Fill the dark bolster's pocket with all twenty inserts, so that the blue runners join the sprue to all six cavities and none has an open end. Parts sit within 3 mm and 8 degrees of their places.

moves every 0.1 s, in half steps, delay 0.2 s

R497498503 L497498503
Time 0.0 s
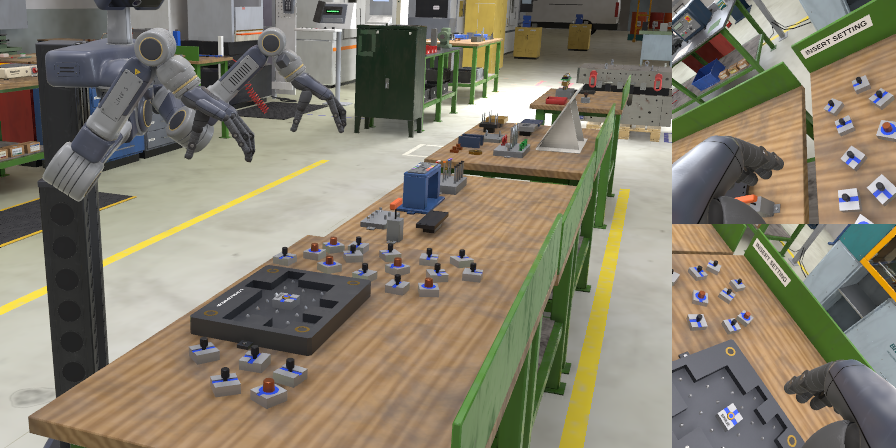C516 R444577645500600500600500503096t515488623i521606624m504606625r487607622l472604602e372586642 L491579751500600500400500497096t515512623i521394624m504394625r487393622l472396602e411582754

hold
Li501500500r500511501l500502501
Li502500500m501500500r500542494l502524507
Li502500500m502500500r502563467l506554496
Lr503551448l507561468
Ll505539455
Ll501511465
Ll500499484
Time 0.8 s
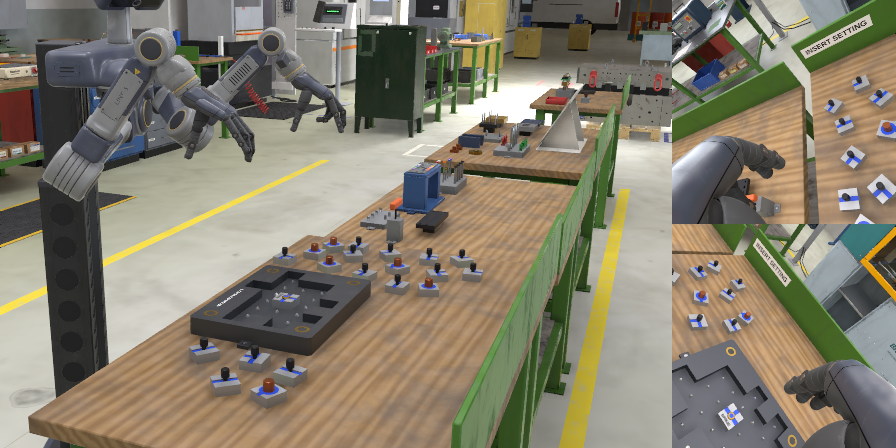C516 R444577645500600500600500503096t515488623i521606624m504606625r487607622l472604602e372586642 L491579751500600500400500497096t515512623i523394624m506394625r489457591l477450597e411582754

Lr500499495l500499494
hold
Ri501500500r500489501l500498501
Ri502500500m501500500r500458494l502476507
Ri502500500m502500500r502437467l506446496
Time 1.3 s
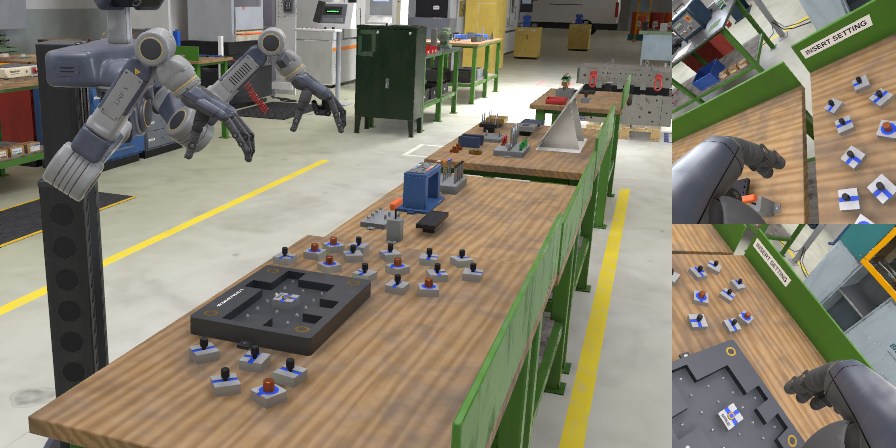C516 R444577645500600500600500503096t515488623i521606624m504606625r487607622l472604602e372586642 L491579751500600500400500497096t515512623i523394624m506394625r490460567l478461560e411582754

Rm502500500r503449447l507439468
Rr502477457l505461455
Rl501489465
Rr500500496l500500486
Rt500501500i501498501m500499500r500501495l500501493 Lt500499500i501502501m500501500
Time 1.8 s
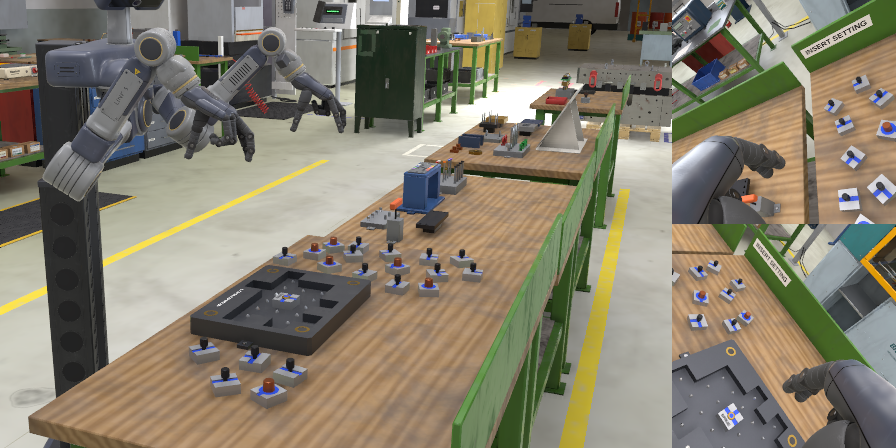C516 R444577645500600500600500503096t515488623i523606624m506606625r490539574l479538577e372586642 L491579751500600500400500497096t515512623i523394624m506394625r490460566l478461560e411582754

Rt500509501i500488501m500491500 Lt500491501i501512501m500509500
R497500503t500511501i500486501m500488500 Lt500488501i500514501m500512500
R498502505500496500500t500514501i500488500m500488500 Lt500486501i500512500m500512500
R496504508t500512500i500490499m500488500 Lt500489500i500510499m500512500
R496508512500494500500t500513500i500489500m500488500 Lt500489500i500511500m500512500
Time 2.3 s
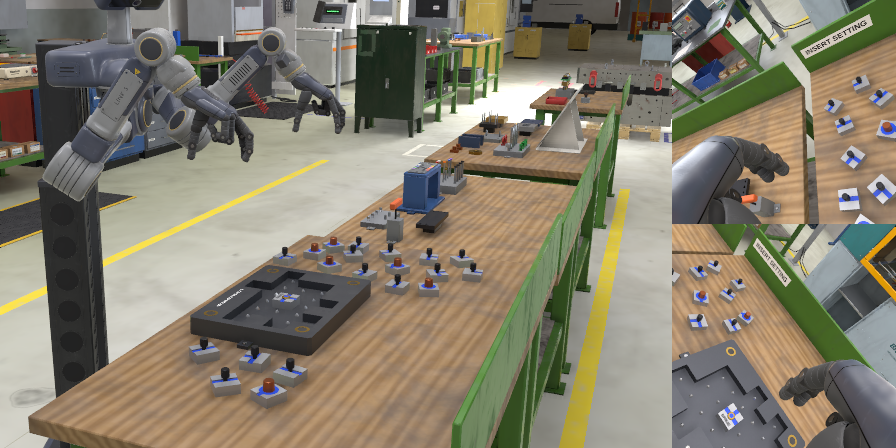C516 R444577645500600500600500503086t515495624i523594626m506598625r490540566l478539559e372586642 L491579751500600500400500497086t515504624i524406626m506402625r490460566l478461560e411582754

R494510515500492500500t500513500i500488500m500488500 Lt500487500i500512500m500512500
R494510515500490500500t500513500i500488500m500488500 Lt500487500i500512500m500512500
R494512515499490498500t500510500i500488500m500488500 Lt500489500i500512500m500512500
R495514516499490498500t500509500i500495500m500488500 Lt500491500i500505500m500512500
R494516519500488500500t500507500i500495500m500495500 Lt500492500i500505500m500505500
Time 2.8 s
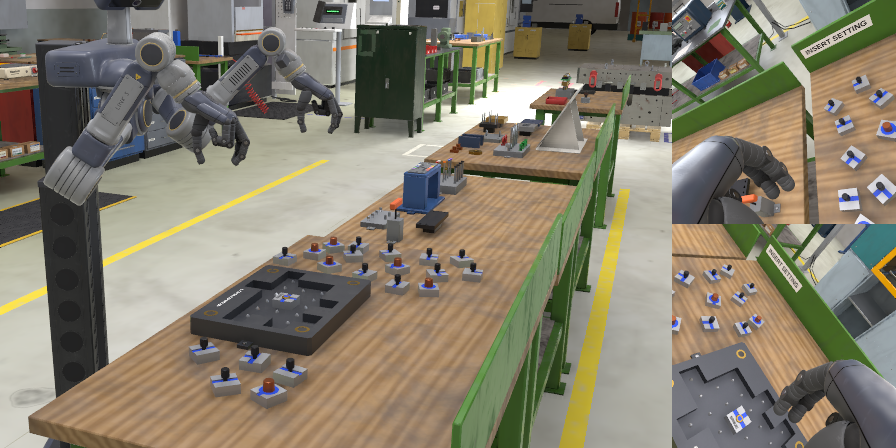C516 R443579647499600500599500510048t515515624i523577625m506580625r490540566l478539559e372589643 L491579751500600500400500497049t515485625i524423625m506420625r490460566l478461560e411582754

R494516519500486500500t500503500i500497500m500496500 Lt500497500i500503500m500504500
R494516519500488500500t500500499i500499500m500499500 Li500501500m500501500
R494516519500488500500t500503499i500498499m500496499r500500499 Lt500497499i500502499m500504499r500500499l500500499
R494516519500488500500t500499500i501500500m500499500r501500500 Lt500500499i500501500m501500500
R494516519500488500500t500504500i500498500m500498500r500500499 Lt500496499i500502499m500502499
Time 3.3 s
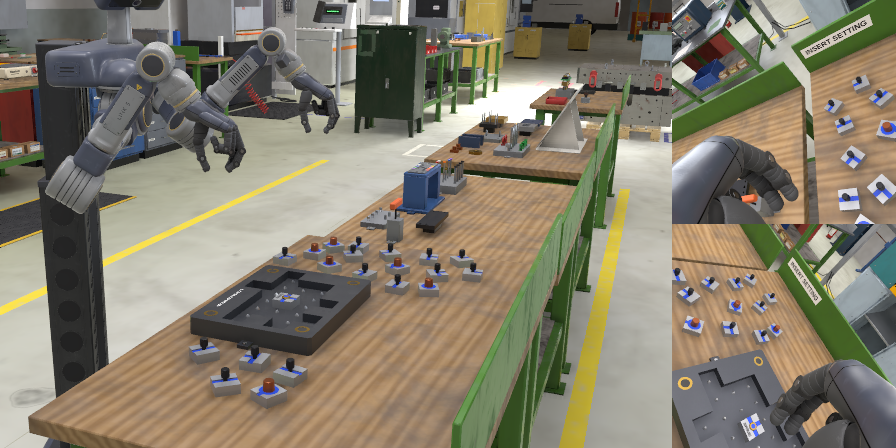C516 R442584651500600500598500521030t515524624i523569625m506569625r490540566l478539559e372593645 L491579751500600500400500497030t515476624i524431625m506431625r490460566l478461560e411582754

R494514519500488500500t500507499i500496500m500497499r500500497l501501498 Lt500493499i499504500m500503499r500500497l501499498
R495512516500488500500t501511498i499494499m500495498l501501497 Lt501490498i499505499m500505498l501499497
R494510515500490500500t500498500i500501500m500502500r500500501l500500501 Lm500504499r500500497
R494510513500492500500t500495501l500500502 Lt500506502i501497501m500497502r500500502l500500502
R495508510500494500500 Lm500495502r500500502l500500502
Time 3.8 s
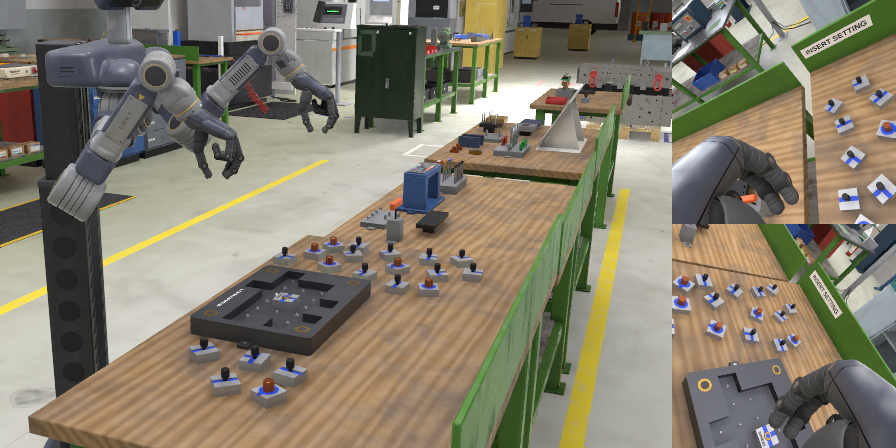C516 R441588656500600500595500532018t515531623i523564625m506564624r490540564l479539557e372598647 L491579751500600500400500497018t515469623i523436625m506435624r490460564l479460558e411582754

R496504508500496500500
R498502507 Lr500500501l500500501
hold
hold
hold
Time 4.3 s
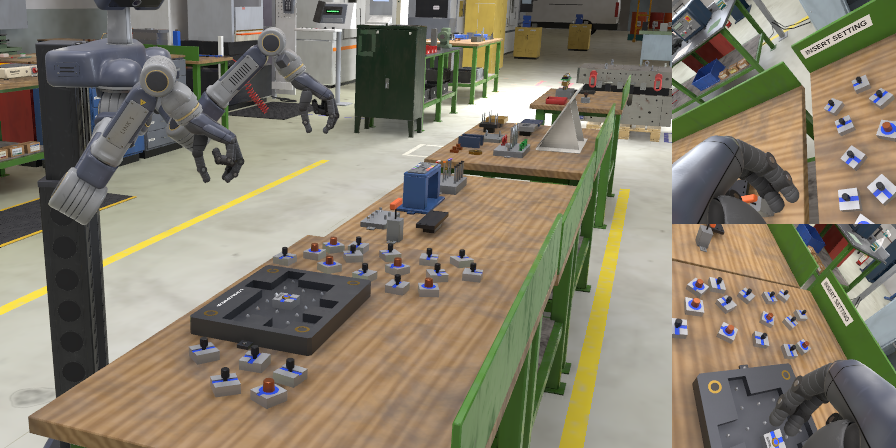C516 R441591658500600500593500537026t515526624i524567625m506568625r490540566l479539559e372600648 L491579751500600500400500497027t515474625i524433626m506432625r490460565l479460559e411582754

hold
R497498503
R495498504 L495498504
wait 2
R497498503
hold
R497496503e497494499
R499490503e495488498 L497490503e500492500
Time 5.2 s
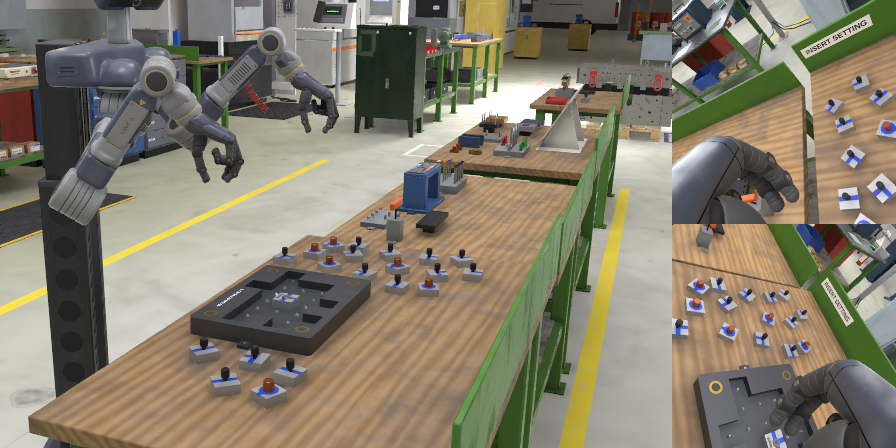C516 R440591658500600500593500537027t515526624i524567625m506568625r490540566l479539559e372600648 L491579751500600500400500497027t515474625i524433626m506432625r490460566l479461559e411582754

R499478503e497476499 L497478503e500478500
R496464501e500466500 L497464503e500466500
R496452501e502456499 L499454503e503456501
R497444503e505450496 L499444503e504448501
R497450503e503454497 L497450503e502452499
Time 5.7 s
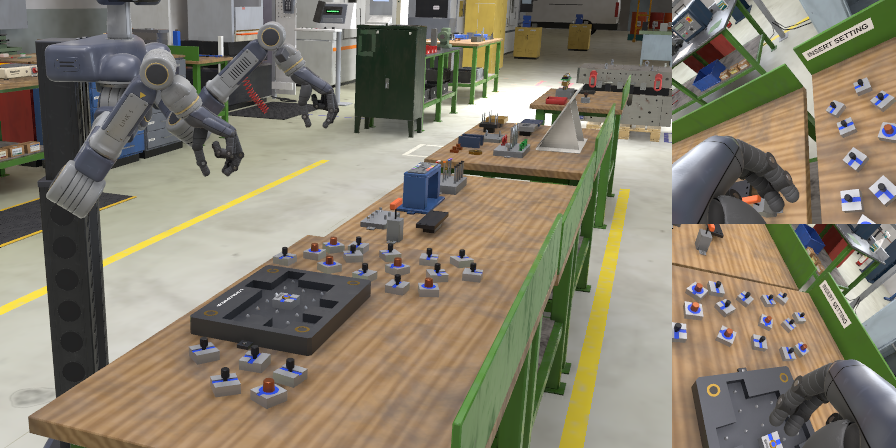C516 R440586658500600500593500537027t515526624i524567625m506568625r490540566l479539559e371595647 L491575751500600500400500497027t515474625i524433626m506432625r490460566l479461559e411578754

R499458503e502460499 L497458503e500460500
R498460501e500462500 L498460501e500462500
R499462503e501464502 L498462501e500462500
R497460503e500462500 L497460503e500460500
R497460503e500462500 L497460503e500462500
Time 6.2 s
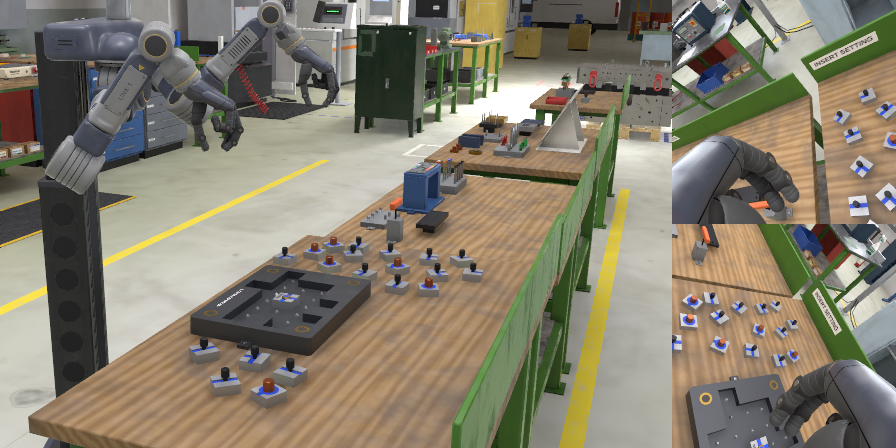C516 R440573658500600500593500537027t515526624i524567625m506568625r490540566l479539559e371582647 L491562751500600500400500497027t515474625i524433626m506432625r490460566l479461559e411565754

R496462501e500462500 L497462503e500462500
R497462503e501464502 L497462503e500464500
R499460503e501462502 L497460503e500462500
R499462503e499462503 L497462503e500462500
R497470503e498470505 L499472503e496468501
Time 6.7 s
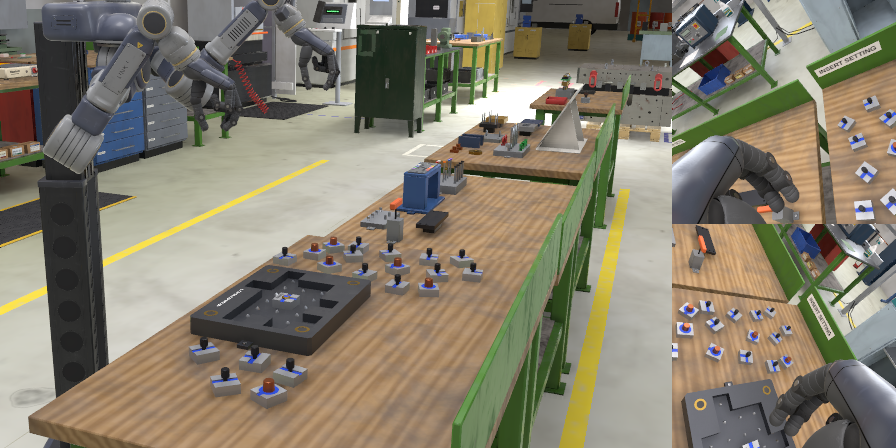C516 R440563658500600500593500537027t515526624i524567625m506568625r490540566l479539559e371572647 L491551751500600500400500497027t515474625i524433626m506432625r490460566l479461559e411555754

R497484503e498484505 L498484501
hold
L497500503
L497498503
hold
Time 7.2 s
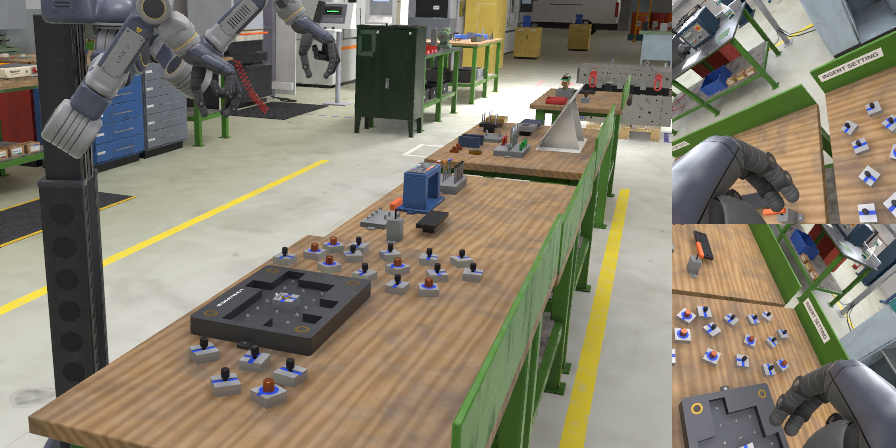C516 R440557658500600500593500537027t515526624i524567625m506568625r490540566l479539559e371566648 L491545751500600500400500497027t515474625i524433626m506432625r490460566l479461559e410548754

hold
B502498498
B506492493
B511483487
R502502495500498500500 B516474480
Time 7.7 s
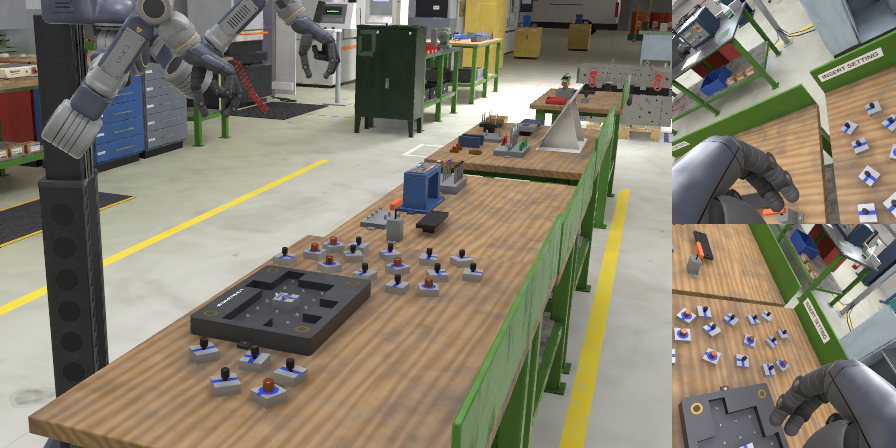C516 R440557658500600500593500537027t515526624i524567625m506568625r490540566l479539559e371566647 L491545751500600500400500497027t515474625i524433626m506432625r490460566l479461559e411548753

B521466474
B525460468
B528454464
B530450461
B532447459
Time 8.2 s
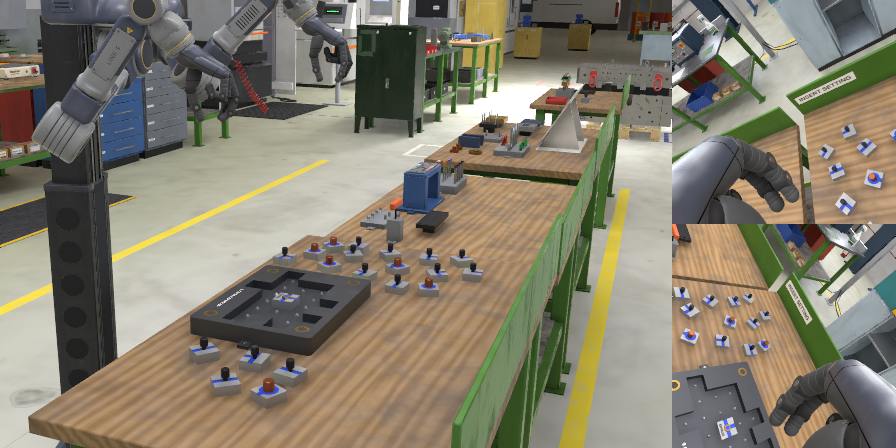C516 R441557637500600500595500530027t515526624i524567625m506568625r490540566l479539559e371566632 L499545725500600500400500505027t515474625i524433626m506432625r490460566l479461559e419548734

B533445457
B534445456
B533446457
B531448459
B529452463
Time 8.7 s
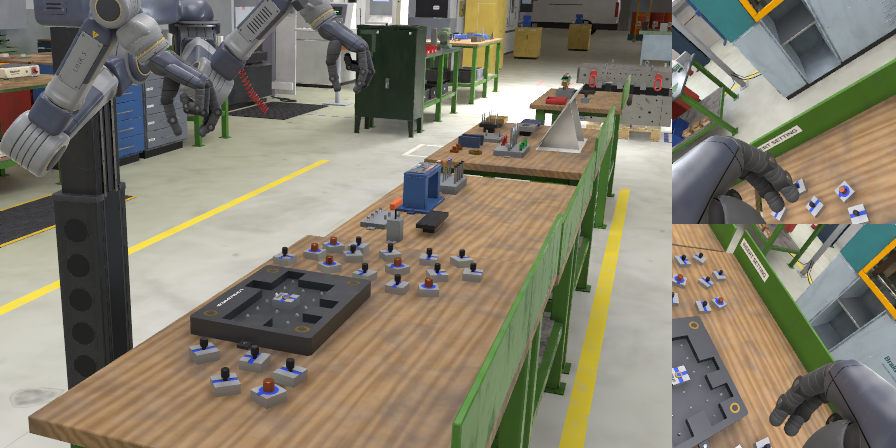C516 R437557596500600500599500514027t515526624i524567625m506568625r490540566l479539559e367566602 L508545674500600500402500521027t515474625i524433626m506432625r490460566l479461559e431548696

B527457467
B523463471
B519470476
B514478482
B509487489
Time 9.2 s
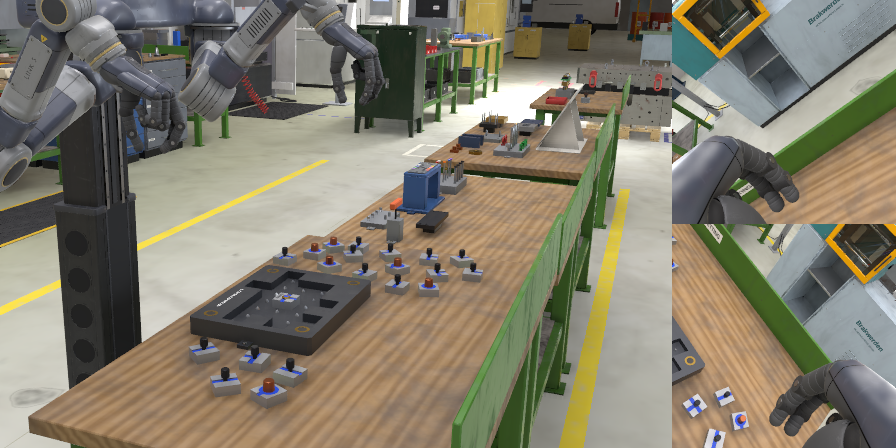C516 R428557561500600500600500500027t515526624i524567625m506568625r490540566l479539559e359566577 L510545628500600500406500534027t515474625i524433626m506432625r490460566l479461559e436548661

hold
hold
hold
hold
hold
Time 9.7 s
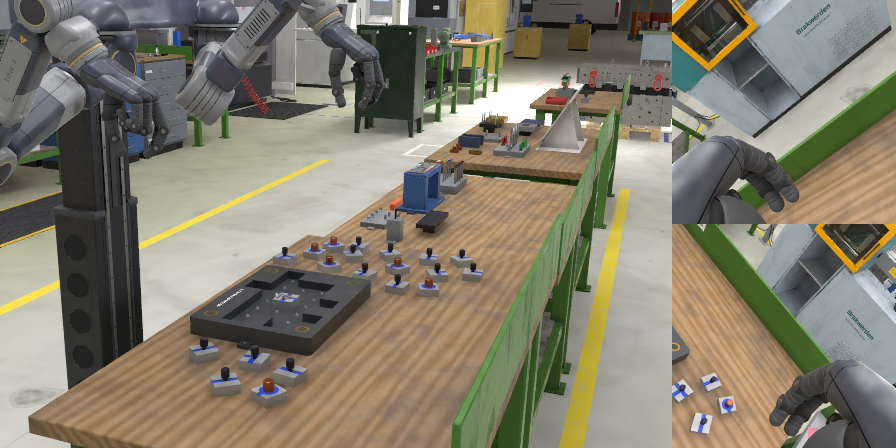C516 R425557553500600500600500497027t515526624i524567625m506568625r490540566l479539559e357566571 L509545617500600500407500538027t515474625i524433626m506432625r490460566l479461559e436548652

R498502494
hold
hold
hold
hold
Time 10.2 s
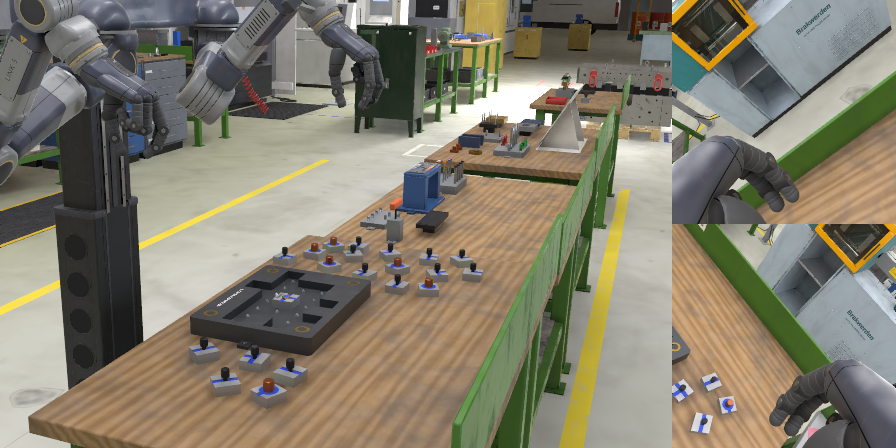C516 R425557552500600500600500497027t515526624i524567625m506568625r490540566l479539559e357566571 L509546617500600500407499538027t515474625i524433626m506432625r490460566l479461559e437548652

hold
L503502501
L512506504502502499500
L525512511503504497500e523514505
L539518516503504497500e532520508
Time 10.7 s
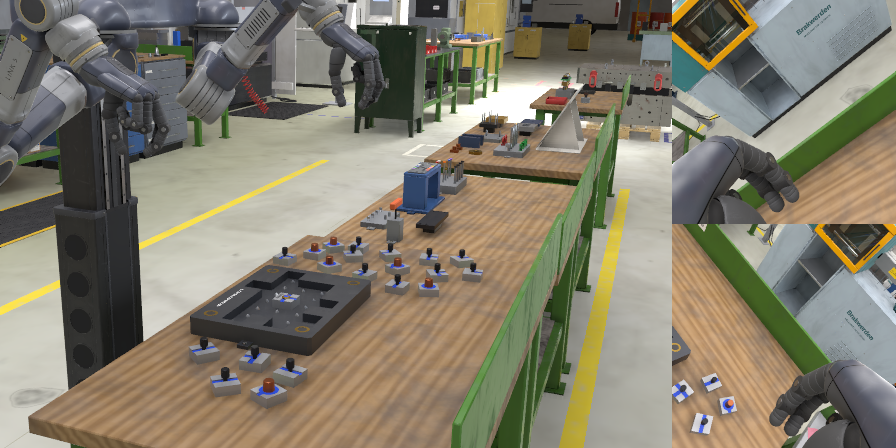C516 R425557553500600500600500497027t515526624i524567625m506568625r490540566l479539559e357566571 L509546617500600500407500538027t515474625i524433626m506432625r490460566l479461559e437548652

L552524522505506496500e544522510
L565534529507508496500e554528515
L576542536509510495500e563534523
L583550544509512495500e565540531
L589560556509512497500e569544540
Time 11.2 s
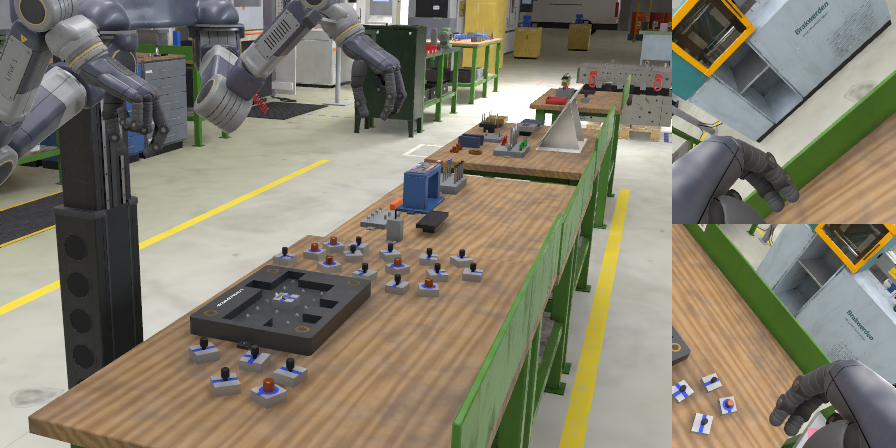C516 R425557553500600500600500497027t515526624i524567625m506568625r490540566l479539559e357566571 L522552622503600505409500542027t515474625i524433626m506432625r490460566l479461559e447554655

L593568570509512497500e572546549
L594576582510512499500e571548558
L591584594511514501500e568550568
L587590606509514501500e562552576
L578596617505512502500e554552583
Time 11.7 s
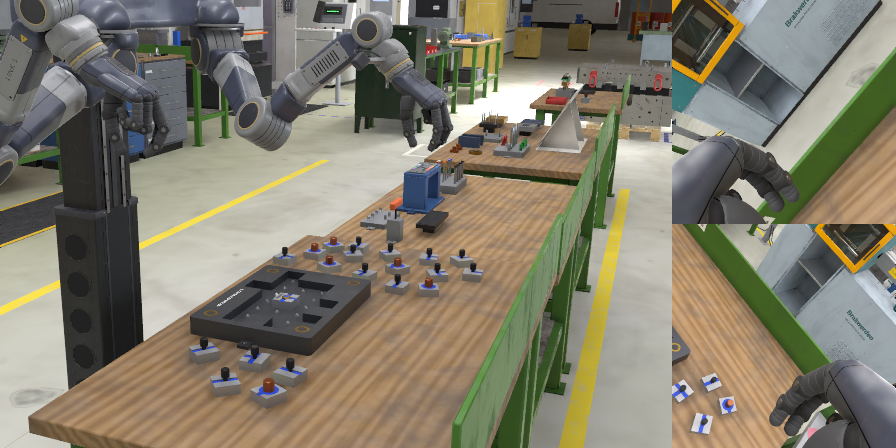C516 R425557553500600500600500497027t515526624i524567625m506568625r490540566l479539559e357566571 L547569638507599515415498552027t515474625i524433626m506432625r490460566l479461559e466566667

L568600625502510506500e543552589
L555602631500508506500e535548591
L542600636498508505500e523548593
L528600636496506506500e510544592
L514596633493504504500e500540587
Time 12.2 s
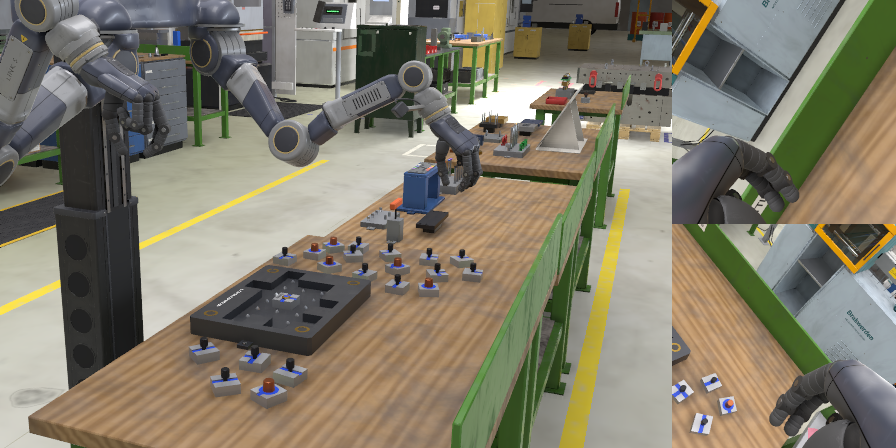C516 R425557553500600500600500497027t515526624i524567625m506568625r490540566l479539559e357566571 L567596670504598519421491561027t515474625i524433626m506432625r490460566l479461559e479579690

L502590624491502503500e491538579
L493584616491500503500e487534572
L484576607489498504500e481528563
L480568596488496502500e476524555
L478560584489494499500e474522547
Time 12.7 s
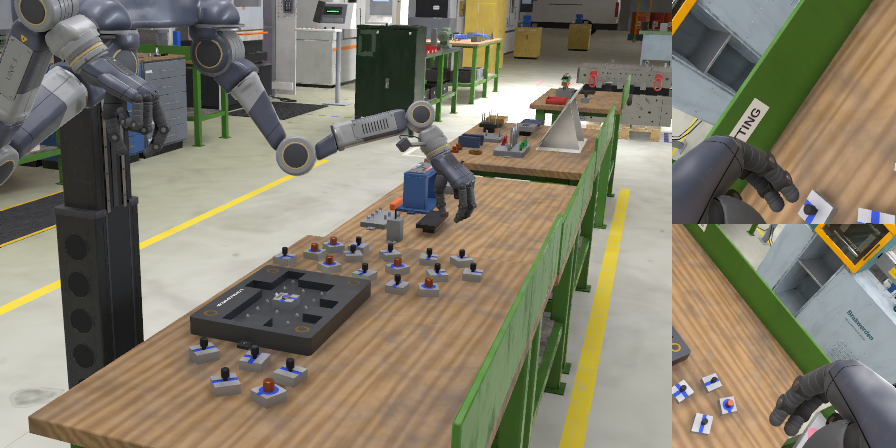C516 R425557553500600500600500497027t515526624i524567625m506568625r490540566l479539559e357566571 L570622705500599513424492564027t515474625i524433626m506432625r490460566l479461559e479591713

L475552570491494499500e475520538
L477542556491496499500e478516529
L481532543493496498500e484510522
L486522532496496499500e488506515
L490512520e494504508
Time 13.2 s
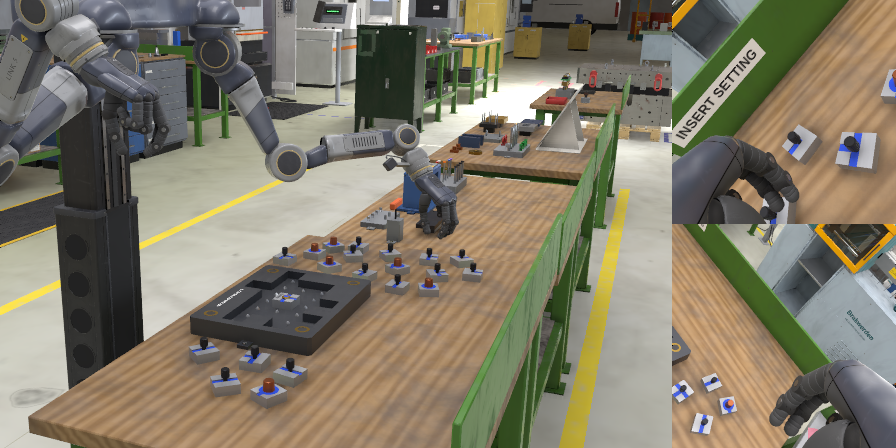C516 R425557553500600500600500497027t515526624i524567625m506568625r490540566l479539559e357566571 L564638725500600502421498562027t515474625i524433626m506432625r490460566l479461559e472597725

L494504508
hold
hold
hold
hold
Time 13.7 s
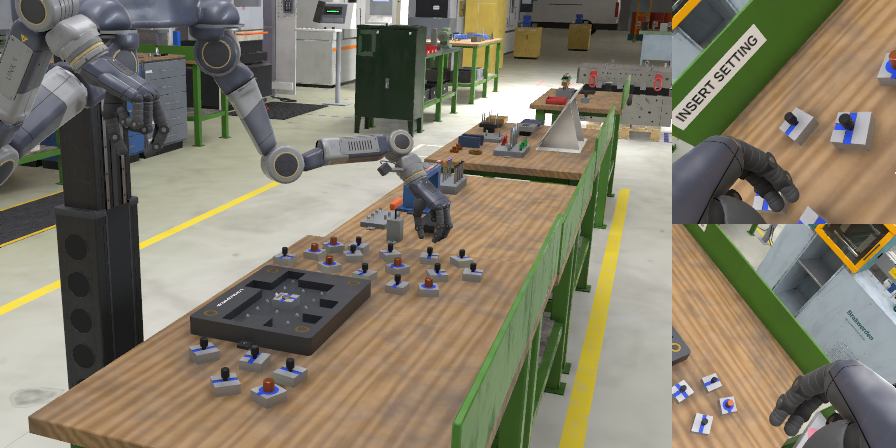C516 R425557553500600500600500497027t515526624i524567625m506568625r490540566l479539559e357566571 L562642730500600500420500560027t515474625i524433626m506432625r490460566l479461559e470598727

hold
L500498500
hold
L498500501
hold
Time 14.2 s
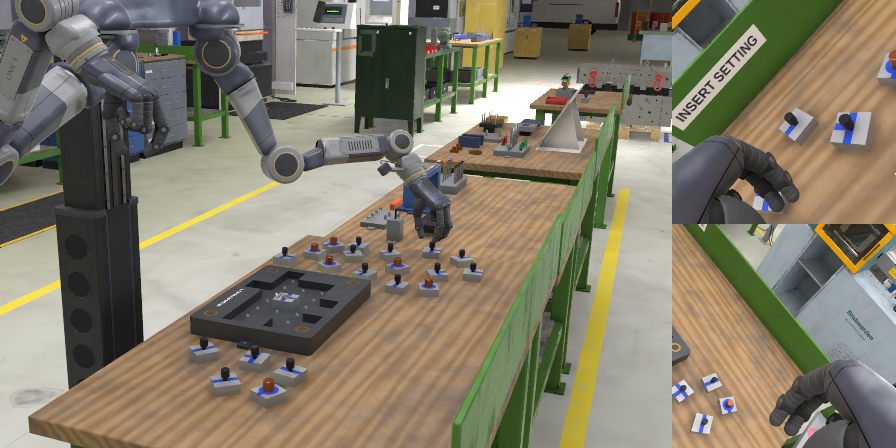C516 R425557553500600500600500497027t515526624i524567625m506568625r490540566l479539559e357566571 L562642730500600501420499560027t515474625i524433626m506432625r490460566l479461559e470598727

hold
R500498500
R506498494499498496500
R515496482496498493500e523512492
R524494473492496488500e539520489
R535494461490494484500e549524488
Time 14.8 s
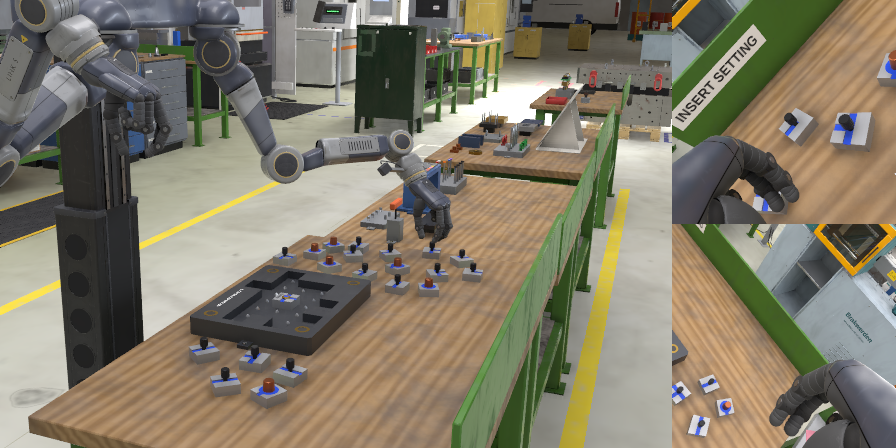C516 R426557552502600499600498497027t515526624i524567625m506568625r490540566l479539559e357566571 L562642730500600501420499560027t515474625i524433626m506432625r490460566l479461559e470598727

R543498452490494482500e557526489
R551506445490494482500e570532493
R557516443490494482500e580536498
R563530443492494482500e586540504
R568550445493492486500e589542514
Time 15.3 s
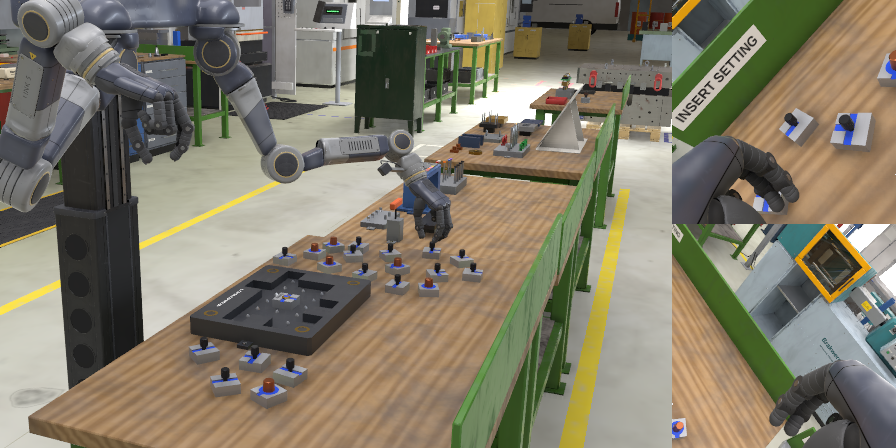C516 R441557537519598491598482504027t515526624i524567625m506568625r490540566l479539559e376574568 L562642730500600501420499560027t515474625i524433626m506432625r490460566l479461559e470597727

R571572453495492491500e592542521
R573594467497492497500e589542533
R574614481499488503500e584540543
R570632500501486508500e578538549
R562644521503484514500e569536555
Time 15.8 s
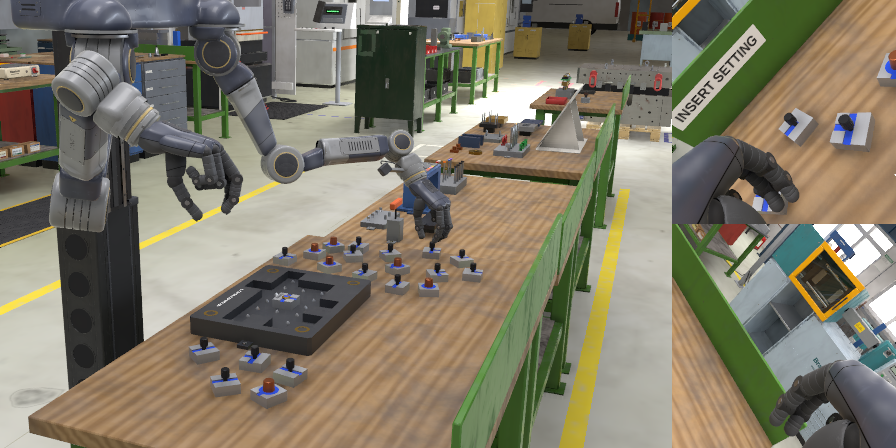C516 R459576525526596490596475512027t515526624i524567625m506568625r490540566l479539559e396584573 L562642730500600501420499560027t515474625i524433626m506432625r490460566l479461559e470598727

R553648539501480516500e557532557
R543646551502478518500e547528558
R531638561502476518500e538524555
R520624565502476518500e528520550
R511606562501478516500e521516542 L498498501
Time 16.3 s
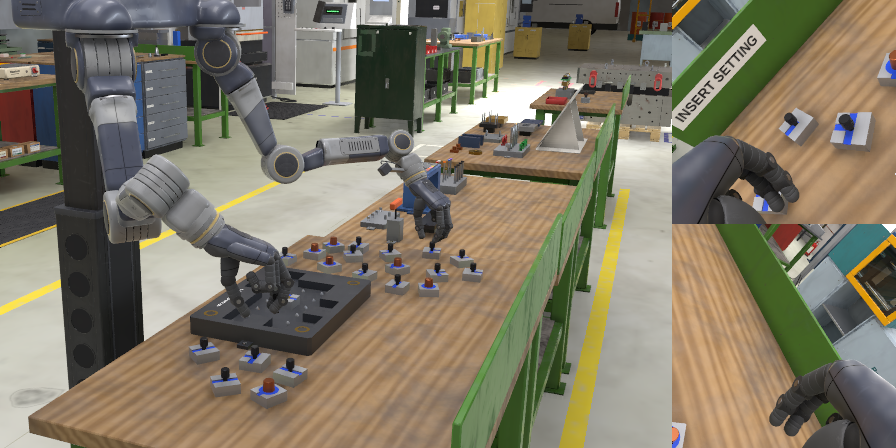C516 R474616534513599497595488530027t515526624i524567625m506568625r490540566l479539559e413593588 L562642730500600501420499560027t515474625i524433626m506432625r490460566l479461559e470598727

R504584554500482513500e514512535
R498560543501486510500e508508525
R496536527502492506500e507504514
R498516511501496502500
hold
